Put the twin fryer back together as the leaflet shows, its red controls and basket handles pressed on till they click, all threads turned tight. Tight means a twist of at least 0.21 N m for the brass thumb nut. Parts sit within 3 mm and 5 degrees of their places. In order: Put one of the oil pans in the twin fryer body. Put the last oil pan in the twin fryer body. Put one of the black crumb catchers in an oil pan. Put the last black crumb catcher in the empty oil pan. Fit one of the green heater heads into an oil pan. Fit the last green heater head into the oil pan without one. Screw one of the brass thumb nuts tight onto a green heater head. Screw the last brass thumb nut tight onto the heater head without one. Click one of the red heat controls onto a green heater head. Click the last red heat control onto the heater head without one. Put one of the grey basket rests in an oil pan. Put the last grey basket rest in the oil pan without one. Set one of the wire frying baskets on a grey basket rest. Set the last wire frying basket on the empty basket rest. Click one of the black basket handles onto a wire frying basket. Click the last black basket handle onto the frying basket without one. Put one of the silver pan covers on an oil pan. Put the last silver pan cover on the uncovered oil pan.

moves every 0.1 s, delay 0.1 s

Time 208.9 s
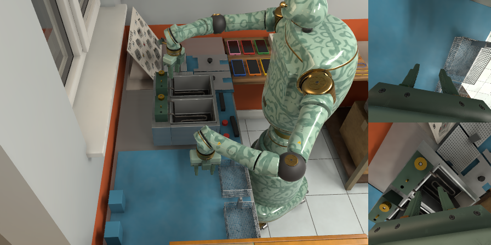C548 R492753548497600503551499586041e541714598 L521775428500600500600500505050e584713393

R550511473501486500500e504511504
R550511473501486501500e503511501
R550512473500486501500e502511497
R551512473500486501500e501509493
R550511472500486501500e500509489
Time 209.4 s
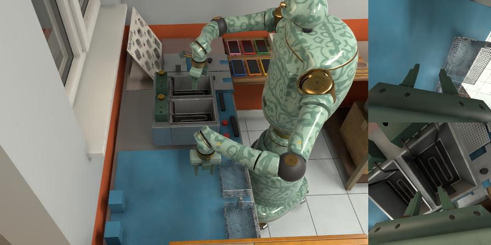C548 R518759535493600503528499596041e543720600 L521775428500600500600500505050e584713393

R550511473500487501500e499509485
R547511474500488501500e499509482
R542511477500489501500e500508481
R532509482500491501500e500508484
R522509488500493500500
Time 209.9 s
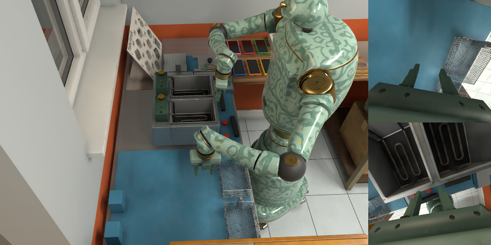C548 R541764522489599502506499600041e543724593 L521775428500600500600500505050e584713393

R514514493500496500500
R510521495500497500500
R511533495500497500500e515532497
R511542494499497500500e521541497
R511546494499497501500e525542498
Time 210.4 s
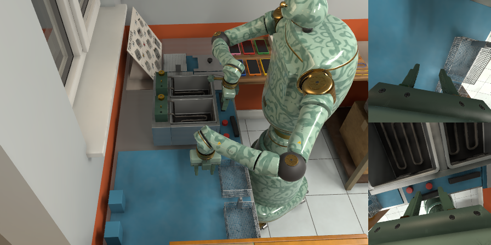C548 R548776519489599501499499600041e546733589 L521775428500600500600500505050e584713393

R509543496500498501500e524537498
R506532498
R502521499
R500510500
hold
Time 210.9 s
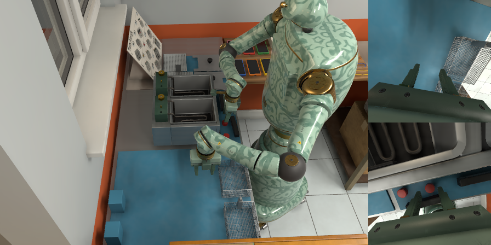C548 R551793517488599501497499600041e556749588 L521775428500600500600500505050e584713393

hold
hold
R500506500499499500500
R500512500
R501518500
R501519500500499500500
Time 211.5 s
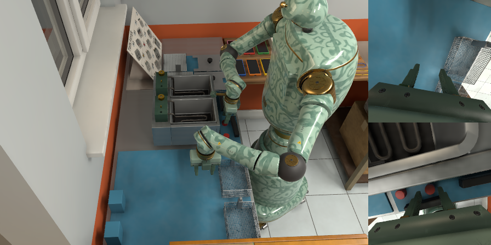C548 R551796517488599500496500600041e558751589 L521775428500600500600500505050e584713393

R501517500
R500512500
hold
R501501500
hold
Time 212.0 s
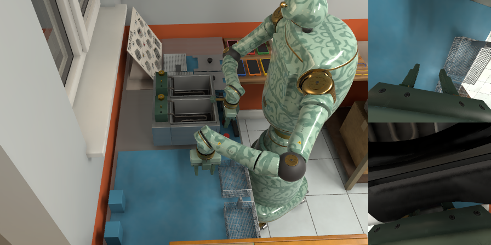C548 R551803517488599500495500600041e562754589 L521775428500600500600500505050e584713393

R501500501500500500460
hold
R500500500
hold
R500495500
R500488500
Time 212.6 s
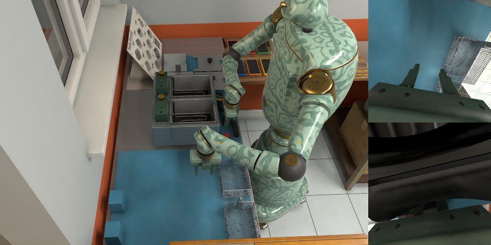C548 R551803517488599500495500600026e562754589 L521775428500600500600500505050e584713393

R500483500
R500482500e494494499
R501486500
hold
R500498500
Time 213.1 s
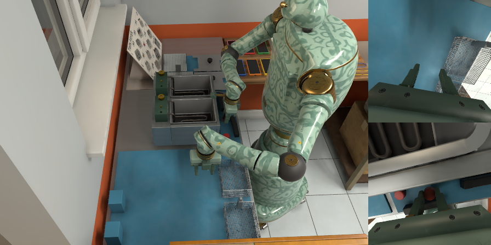C548 R551796517488599500495500600026e559752589 L521775428500600500600500505050e584713393

hold
hold
R501492500
R500483501
R500470501
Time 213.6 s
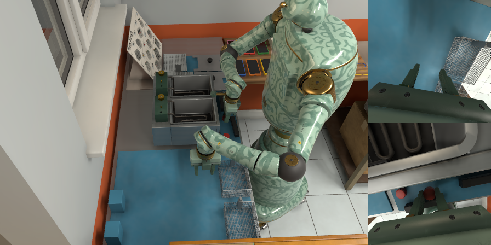C548 R551795517488599500495500600026e558751589 L521775428500600500600500505050e584713393

R499460501500501500500
R498452501e475463497
R496450502e476459497
R495456503500501500500
R493465503500502500500
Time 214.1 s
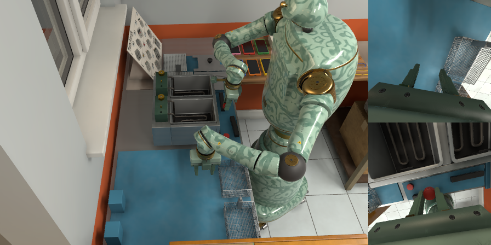C548 R550772518488599499496500600026e547735588 L521775428500600500600500505050e584713393

R491477503500502499500e488469503
R488487504501503499500
R480491508500504500500
R471491511500506500500
R460490515500508500500
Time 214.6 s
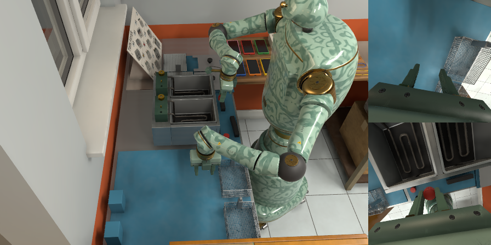C548 R542763520488599500501500600026e542722590 L521775428500600500600500505050e584713393

R453489517500509501500e501496512
R450488519500510501500e501497510
R450489519500510501500e500495507
R449489519500510501500e499494503
R449488519500510501500e498494499
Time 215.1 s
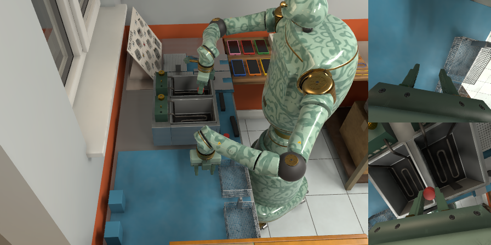C548 R518757529489599502518500598026e542719596 L521775428500600500600500505050e585713393

R449488518500510501500e497493495
R449488518500510501500e496492491
R449489519500511501500e496491487
R450490518500510501500e496491482
R454492517501509502500
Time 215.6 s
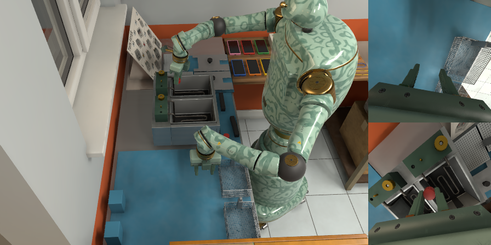C548 R491752538490599504537500593026e540715592 L521775428500600500600500505050e584713393

R460495514501508502500
R471497510501506501500
R481499507500504501500
R491499504
hold
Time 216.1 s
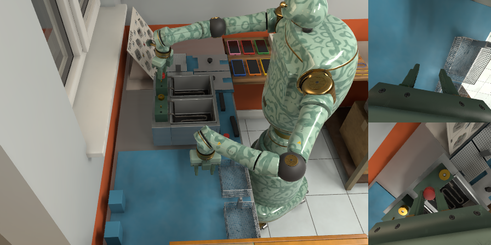C548 R475750544490599506547500588026e539709582 L521775428500600500600500505050e584713393

hold
hold
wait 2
R500505499
R500511497501500500500
R500512498
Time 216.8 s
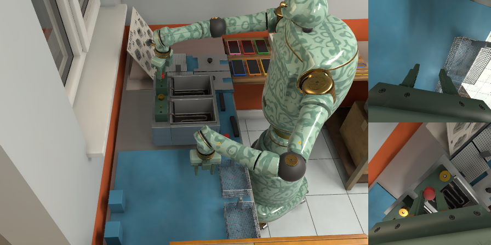C548 R475750544490599506546500589026e539709582 L521775428500600500600500505050e584713393

R500509499
R500508501500500501500
R500509500
R501510500
R501512500
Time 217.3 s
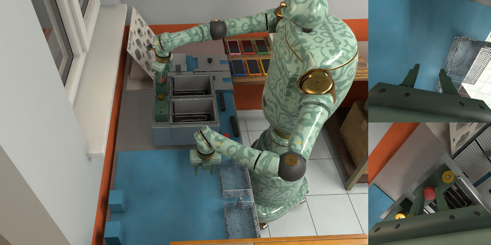C548 R475756544489599507546499589026e539712581 L521775428500600500600500505050e584713393

R500511500
R500515500
R500515500
hold
hold
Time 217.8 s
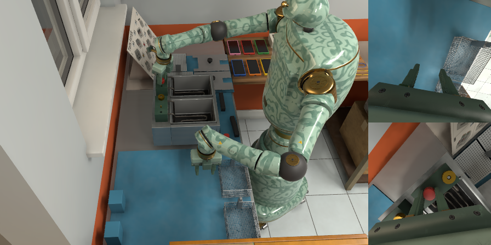C548 R475758544488599507547500589027e539713581 L521775428500600500600500505050e584713393

hold
R500509500
R500505500
R500502500
R500499499
R500498499
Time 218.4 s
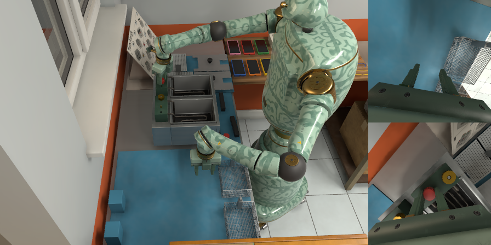C548 R475758544489599507547499589026e539713581 L521775428500600500600500505050e584713393

hold
hold
R500498500500500500514 L504499507501496500490
R500497499 L508498516502491500500
R500491499 L513496529503485500500
R501485500 L518494538503480501500
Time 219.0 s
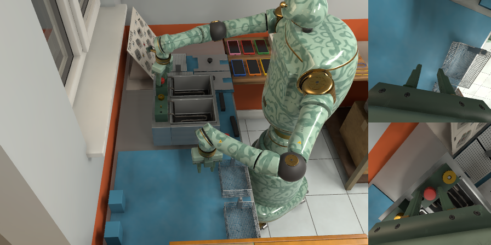C548 R474757543489599507547499589040e539713581 L523775432500600502599500514040e585713393

R503480501 L522492546504475501500
R505480503500498500510 L523492550505473502500
R512486507500495499500 L523492552505472502500
R521495511499492498500 L523492552505472502500
R532503518499489497500 L524492553504472502500
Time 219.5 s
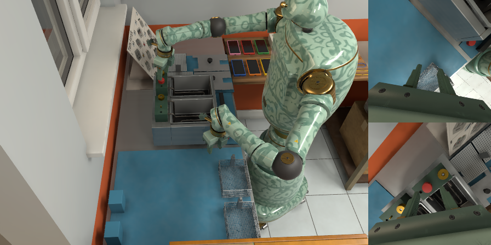C548 R478749545489599506542499591050e539710584 L534771457494600508583501556040e582713394

R539506522499487496500 L523492552504472503500
R544511524499485495500 L523492551504471504500
R545514524499484495500 L523494549504472504500
R545517525499484495500e520517542 L520500544503475503500
R544517524499484495500e522517537 L517510537502479502500
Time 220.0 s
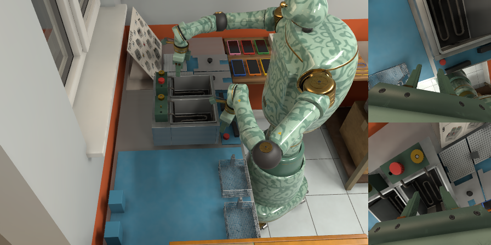C548 R498754556494600502518499598050e545717607 L545768483483598508546500589040e568714405

R539516522499486495500e521514532 L513526527502484502500
R533513518500488496500e518509525 L510539518501489502500
R525510513500491497500e514507518 L507545512501492501500
R517506508500494498500 L505542509501494501500
R509503504500497498500 L503532505
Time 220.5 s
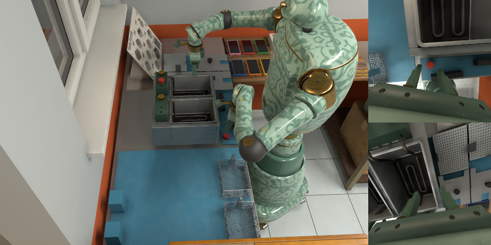C548 R514760566499600500497500600050e554724622 L550784494479598505524500597040e560724418

L502521502
R501500500 L501511500500499500500
hold
hold
hold
L500505500500501500500
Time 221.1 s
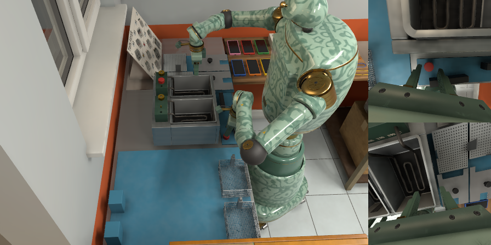C548 R516761567500600500496500600050e555724624 L551792495478597505522500598040e562731420

L500512500
L501519500
L501521500
L501518500
L501512500
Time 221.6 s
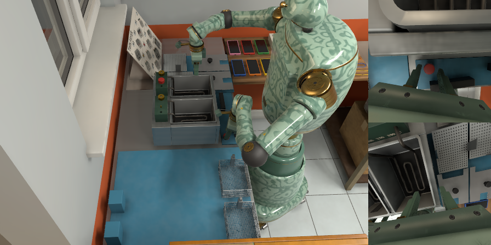C548 R516761567500600500496500600050e555724624 L551798495478598505523500597040e564735421

L501506500
L500502500
hold
L500500499500500500460
hold
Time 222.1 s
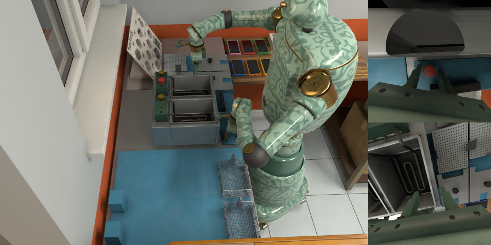C548 R516761567500600500496500600050e555724624 L551802496478597505523500597040e565737421

hold
hold
L501498500
L501491500
L500484501
L500482501
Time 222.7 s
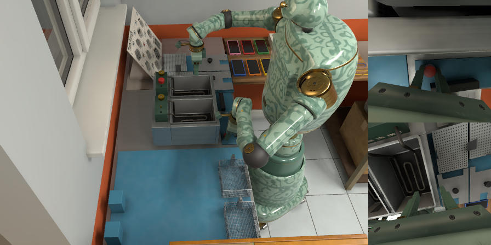C548 R516761567500600500496500600050e555724624 L551800495478597505523500597026e565736421

L500484500
L500489500
hold
hold
hold
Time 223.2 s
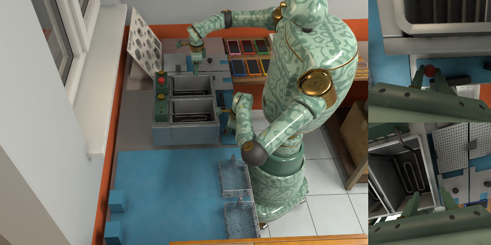C548 R516761567500600500496500600050e555724624 L551795495478597505523500597026e563733420

L500492500
L500481500
L499467500
L498458500500499500500
L497451501
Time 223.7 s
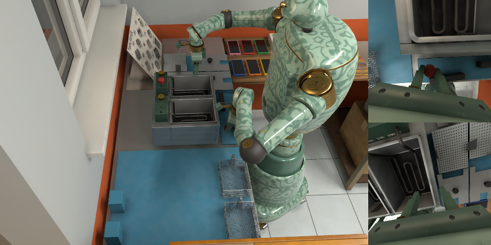C548 R516761567500600500496500600050e555724624 L551785495478597506523500597026e561729420

L496450501500499500500
L495457501500498500500
L494468501
L490479501500497500500
L484487502500495500500
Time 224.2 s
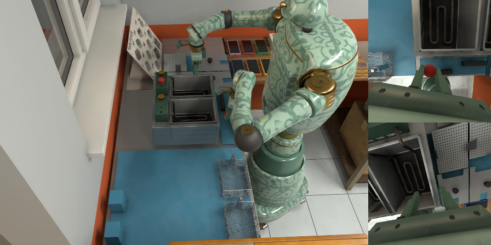C548 R516761567500600500496500600050e555724624 L548764496478597505520500598026e555712420

L472490503500491500500
L461490504500488500500
L452488504500485500500
L447488505500484501500
L445487505500483501500e490493520
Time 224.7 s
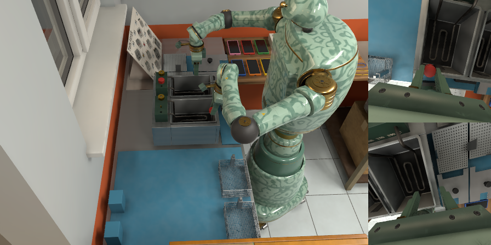C548 R516761567500600500496500600050e555724624 L530759497478598500500500600026e552706424

L444487506500483501500e489495525
L444487506500483501500
L444487505500483501500
L444487505500483501500
L445488505500484502500
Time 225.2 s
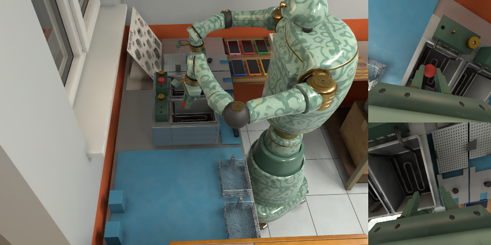C548 R516761567500600500496500600050e555724624 L501752500480598493470500595026e546702437

L449490505500485502500
L455494504500486501500
L467497503500490501500
L479498502500493502500
L489499500
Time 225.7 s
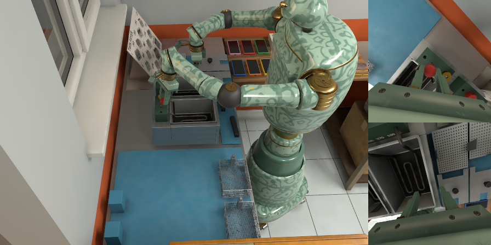C548 R516761567500600500496500600050e555724624 L478749502481598489449500586026e542699458

hold
L500500500
hold
L501501500
L500505499499500499500
L499510499
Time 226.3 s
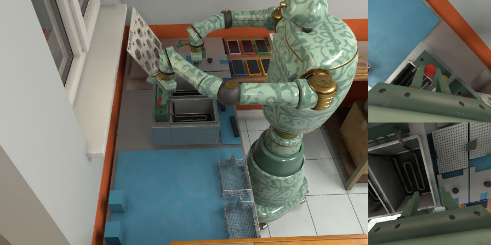C548 R516761567500600500496500600050e555724624 L476749502480597489447499585026e542699461

L500511500
L500510500
L501508500
L501508500
L501510500
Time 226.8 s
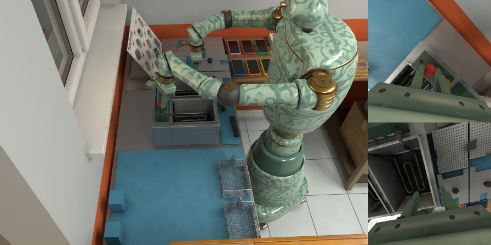C548 R516761567500600500496500600050e555724624 L476754502481597488447500585026e543702463

L500512500
L501512500
L501515500
hold
L501515500
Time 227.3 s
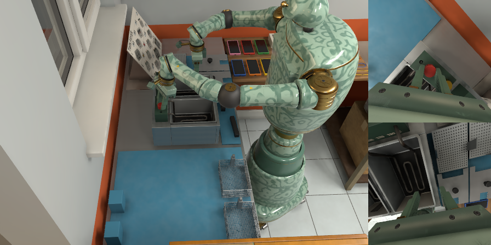C548 R516761567500600500496500600050e556724624 L476756502479597487447500585026e543703462

hold
hold
L501510500
L501506500
L501502500
L501498500
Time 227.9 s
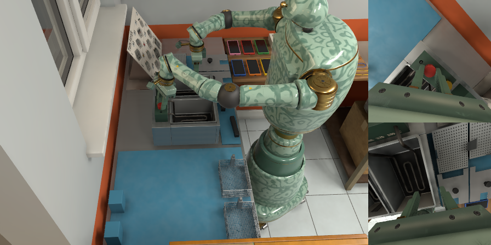C548 R516761567500600500496500600050e555724624 L476756502480597488447500585026e543703462

hold
hold
hold
R499501507 L501498500500500500514
R497504516 L501496500
R495507529 L501489500
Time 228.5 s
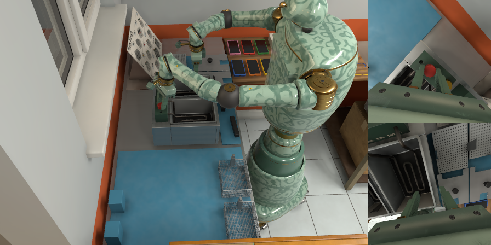C548 R515761568500600500496500600050e556724624 L476756502481597488447500585026e543703462

R494509539e518508517 L501483500
R492511546e521510518 L503480498500499499500
R491514549e521510517 L507481494500498499510
R490515551e521508516 L516488485501496498500
R491515552e519507513 L526497477501494498500
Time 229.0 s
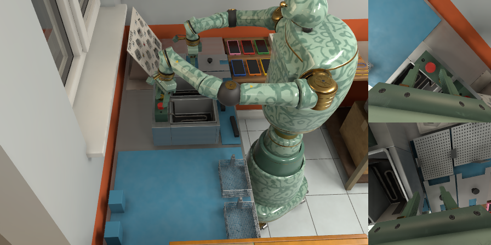C548 R511766588501600500496500600050e565728633 L477748501482598488446500584050e542699460

R491515552e517507511 L536504468502492497500
R491516551 L543507463503490496500
R490516551 L545509461503489495500
R490516550 L546509461503489495500
R492514546 L546510461503490496500
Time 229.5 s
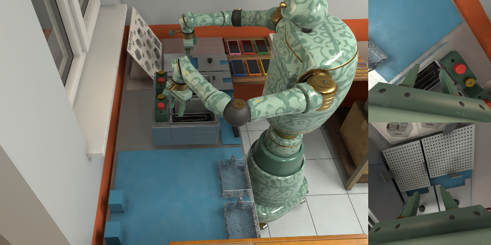C548 R506775614501600500496500600050e573731638 L495750486487599490434500575050e547698434

R493512539 L546510461503490496500
R494508529 L546511461503489495500
R496506518 L546510461503489495500
R498503508 L546510462504489496500
L545510462504489497500
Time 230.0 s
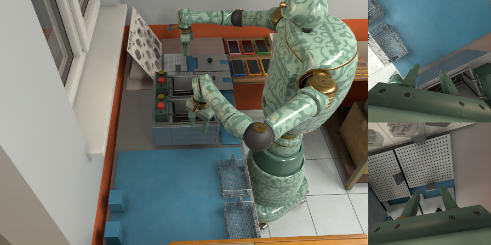C548 R503780633501600500496500600050e574732639 L518755466495600494422500562050e562699409

R500499500 L542510464504490497500
L537508469503491497500
L528506477502493497500
L518504485501496498500
L509502493
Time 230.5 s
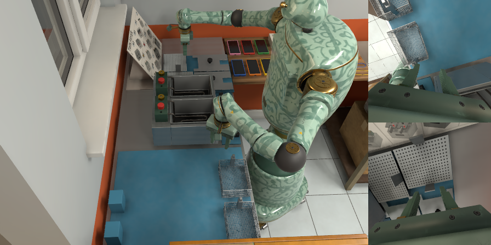C548 R502781633501600500496500600050e574732639 L538759450499600499412500548050e583700392

L503501497500499499500
hold
hold
R501508500
R501516499
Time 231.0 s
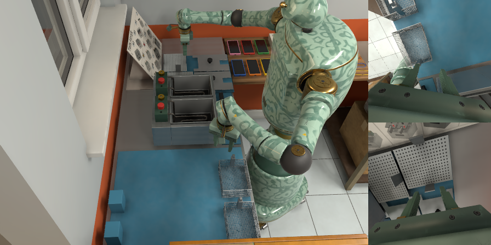C548 R502781633501600500496500600050e574732639 L540760448501600500412501547050e585701391

R500525499
R500527500
R501524500
R501516500
R500508500
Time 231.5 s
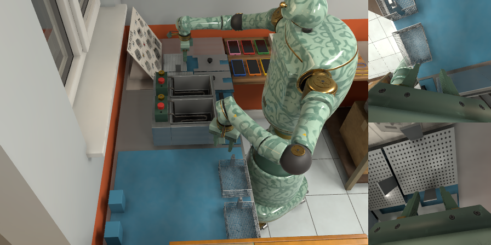C548 R503792633501600500496500600050e574736636 L540760448501600500412501547050e585701391

hold
hold
R501499500500500500460
R501499500500500500460
R500500500500500500468
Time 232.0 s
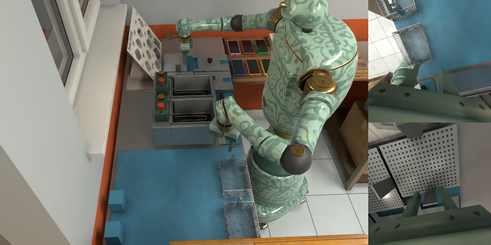C548 R503794633501600500496500600032e574737636 L540760448501600500412501547050e585701391

R500500500
R500498500
R500492500e501500500
R500484500e501497502
R501481499e501494503
R500481500e500494503
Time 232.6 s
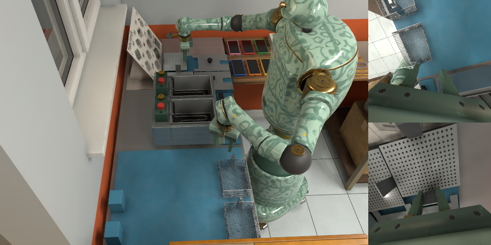C548 R502792633501600500496500600030e574737636 L540760448501600500412501547050e585701391

R500488500e500496502
L501500500
hold
hold
R501491502
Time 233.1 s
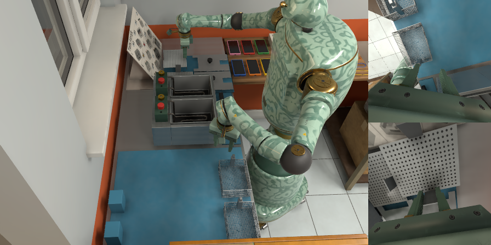C548 R503787633501600500496500600030e574735637 L540760448501600500412501547050e585700391

R502482503
R504469503500499501500
R506462500500495501500
R508459489500486501500
R510461475500475500500
